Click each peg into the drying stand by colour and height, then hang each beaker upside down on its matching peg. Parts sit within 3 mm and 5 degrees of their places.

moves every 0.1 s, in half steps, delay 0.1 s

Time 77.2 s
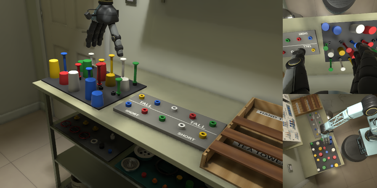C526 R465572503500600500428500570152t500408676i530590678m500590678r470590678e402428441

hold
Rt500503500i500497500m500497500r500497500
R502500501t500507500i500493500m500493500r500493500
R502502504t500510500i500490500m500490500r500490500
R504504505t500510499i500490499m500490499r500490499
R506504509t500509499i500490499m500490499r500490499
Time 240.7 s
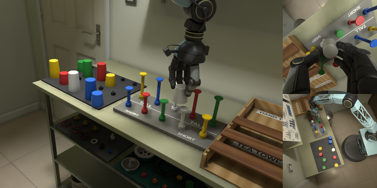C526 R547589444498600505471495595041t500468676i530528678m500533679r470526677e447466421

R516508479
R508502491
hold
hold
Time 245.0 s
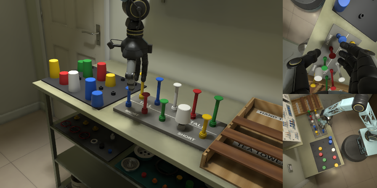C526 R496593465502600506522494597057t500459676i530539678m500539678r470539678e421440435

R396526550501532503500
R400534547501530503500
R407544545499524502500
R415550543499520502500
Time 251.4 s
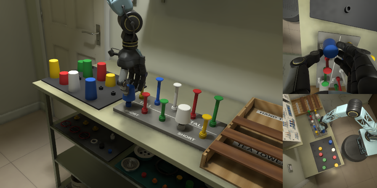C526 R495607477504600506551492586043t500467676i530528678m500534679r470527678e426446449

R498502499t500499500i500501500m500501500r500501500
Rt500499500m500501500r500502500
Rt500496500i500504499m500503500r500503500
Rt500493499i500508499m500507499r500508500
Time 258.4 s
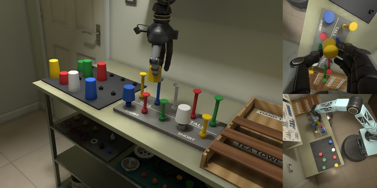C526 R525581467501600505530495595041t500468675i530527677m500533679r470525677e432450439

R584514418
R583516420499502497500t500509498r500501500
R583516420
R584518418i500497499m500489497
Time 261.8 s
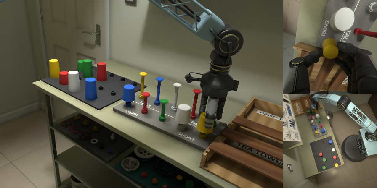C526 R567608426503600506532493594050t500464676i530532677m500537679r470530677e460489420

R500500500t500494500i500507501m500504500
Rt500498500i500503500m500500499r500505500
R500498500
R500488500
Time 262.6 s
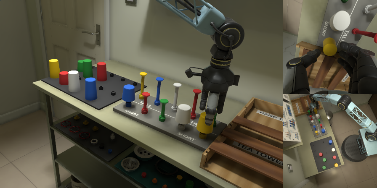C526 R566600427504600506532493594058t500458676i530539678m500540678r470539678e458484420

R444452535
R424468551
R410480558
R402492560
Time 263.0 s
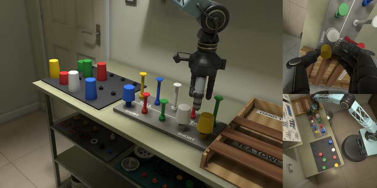C526 R552593436504600506532493594058t500458676i530539678m500540678r470539678e448467425

R400500562
R402506563e451444540
R403508566e452450541
R403510566499498502500
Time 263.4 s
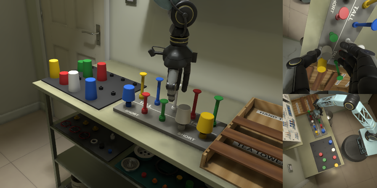C526 R531594450504600506532493594058t500458676i530539678m500540678r470539678e437454432

R404510564
R404510564
R404508567
R404506567
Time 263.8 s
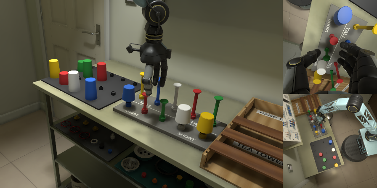C526 R514595461504600506531493595058t500458676i530539678m500540678r470539678e430448437

R407504566
R406504568501500503500
R406502568
R404502567
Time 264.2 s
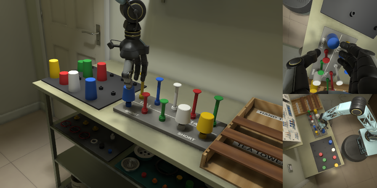C526 R492596477503600506532493595058t500458676i530539678m500540678r470539678e418440446

R404500567499498502500
R404498567
R404496567
R404496567
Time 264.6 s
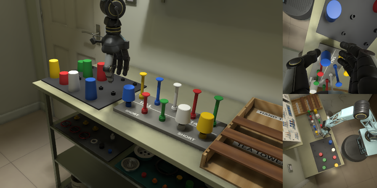C526 R472596491503600505531494595058t500458676i530539678m500540678r470539678e408435453

R403496566
R403496566501500503500
R404496564
R404498564
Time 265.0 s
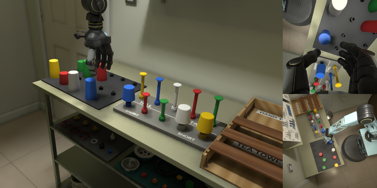C526 R452596504503600505531494595058t500458676i530539678m500540678r470539678e398431460

R403498566499498502500
R403502566
R404506564
R407514563
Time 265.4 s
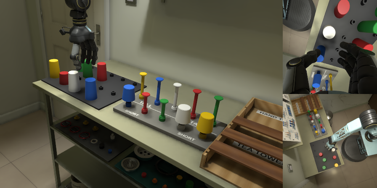C526 R434596516502600505530495595058t500458676i530539678m500540678r470539678e390430466

R408522565
R414536563
R423546557
R441550547
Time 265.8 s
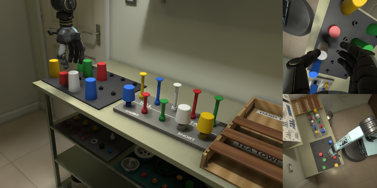C526 R414603530502600504530495595058t500458676i530539678m500540678r470539678e382433479

R457546537
R473534523
R485522512
R496508507
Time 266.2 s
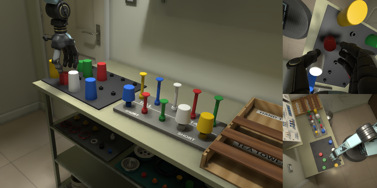C526 R408610536502600504530495595058t500458676i530539678m500540678r470539678e381437487

R499502502
hold
hold
hold
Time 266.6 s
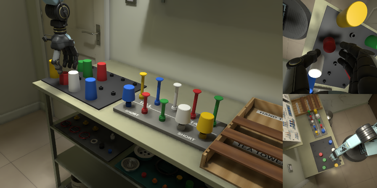C526 R407611536502600505530495595058t500458676i530539678m500540678r470539678e381438488

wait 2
R501510498
R503520499
R503534499
R502540501t500502500i500498500m500499500r500499500
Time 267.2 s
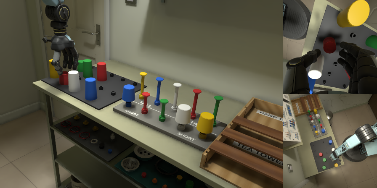C526 R407613536502600505530495595058t500458676i530539678m500540678r470539678e382439489

R500534500t500505500i500495500m500495500r500495500
R500518500t500508500i500492500m500492500r500492500
R498506499t500505500i500495500m500490500r500496500
Rt500505500i500495500m500496500r500496500
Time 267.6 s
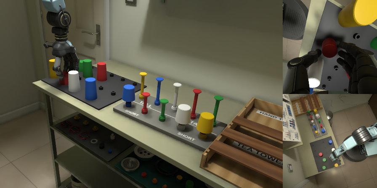C526 R408619536502600505530495595047t500463676i530534678m500534678r470534678e385443493

Rt500505500i500496500m500496500r500496500
Rt500505499i500498500m500499500r500498500
Rt500510497i500496499m500495499r500496499
Rt500514496i500495499m500492498r500495499
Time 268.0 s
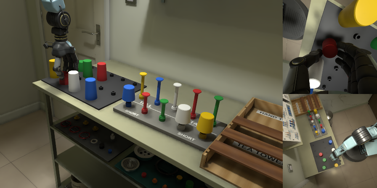C526 R408619536502600505530495595042t500467676i530530678m500533678r470530678e385443493

Ri500495498m500491498
R500490500t500513496i500493498m500487497r500495499
R500478500m500486497r500496499
R503454499t500513497
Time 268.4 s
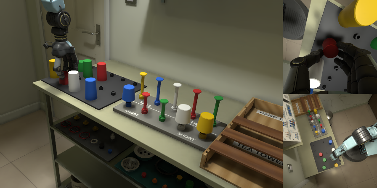C526 R408618536502600505530495595040t500470675i530528677m500533678r470525676e384442492

R511434498t500508499i500496500m500489498r500501501
R525414495
R541406488t500508498e480454432
R560410481t500508498m500492498r500501500
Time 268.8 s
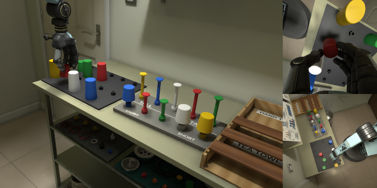C526 R411604536502600505530494595040t500469676i530528678m500533678r470525677e380433480

R575424472t500507498i500497499r500501500
R588444459t500506498m500493498r500502500
R594458451t500505498i500498499
R593474441t500503499i500499499r500502500
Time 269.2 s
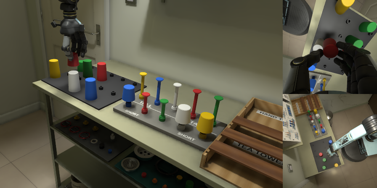C526 R424590530502600505530494595041t500469676i530528678m500533678r470526677e381429471

R593484437
R591494433t500506499i500498500m500492499
R591498430t500509498i500497500m500491499r500498500
R589502429t500512497i500495499m500489498r500497499
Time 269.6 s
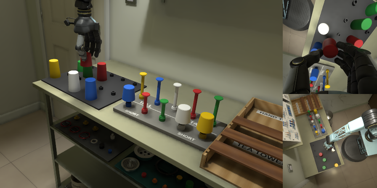C526 R446586516501600505530495595041t500468676i530528678m500533678r470527677e391429461

R589502429t500511497i500496499
R589504429t500509498r500499500
R589504432t500506499i500497500m500492499r500501501
R589502432t500505499i500498500
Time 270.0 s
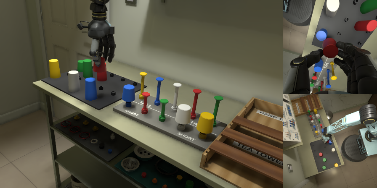C526 R464587501501600505530495595040t500469676i530528678m500533678r470525677e400431456

R591502433
R593502434t500504499m500494498r500501500
R593502434i500499499r500502500
R593502434t500503499
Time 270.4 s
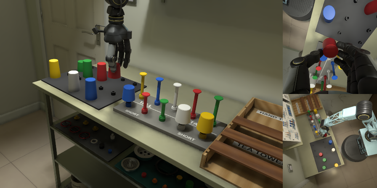C526 R483587487501600505530495595041t500468676i530528678m500533679r470526677e410435450

R591502433m500493498
R589506436t500505499m500492498
R584510440t500507498i500498500m500492498r500499500e549532484
R573512450t500509498i500497500m500491498r500498500
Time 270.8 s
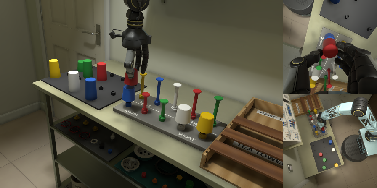C526 R502588474501600505530495595041t500467676i530528677m500532678r470528677e421441445

R557514460498498499500r500497500
R539512473t500510498m500490498
R524508485t500507498i500498499m500491498r500499500
R509504494t500505499m500493499r500501500
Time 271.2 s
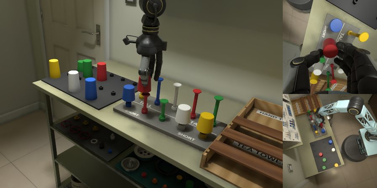C526 R513591466501600505529495595040t500468676i530528678m500532678r470525677e427446443

Rt500504499i500499500m500494499r500502500
hold
R500498500t500504499i500499500m500492498
Rr500501500
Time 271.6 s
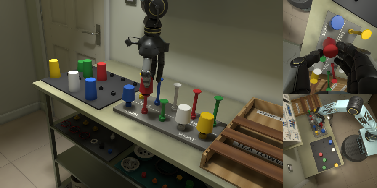C526 R514591466501600505529495595041t500468676i530528678m500533678r470527677e427446443

hold
hold
R499510497503500499500t500505499
R500520493506500499500r500499500
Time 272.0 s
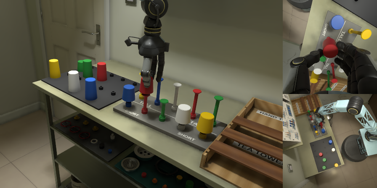C526 R514591466502600505529495595041t500468676i530528678m500532678r470528677e427446443

R500534493
R499542497
R499550502
R499548502
